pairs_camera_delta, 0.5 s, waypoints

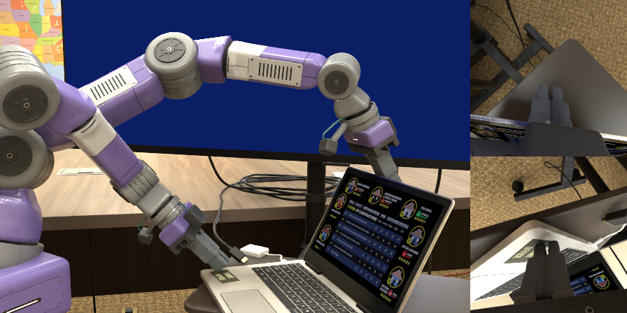R -31 202 956, 71 70 11, 20 -35 92, 3. L 290 45 929, 49 83 26, 28 14 -95, 4. Camera 1062, 0 -99 -14

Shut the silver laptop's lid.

R: position x=+0 y=+12 z=+1 rotation rx=+0.5 ry=-0.1 rz=+1.1 grip=+3 | L: position x=-83 y=-18 z=-26 rotation rx=-0.1 ry=-0.1 rz=+0.5 grip=+3
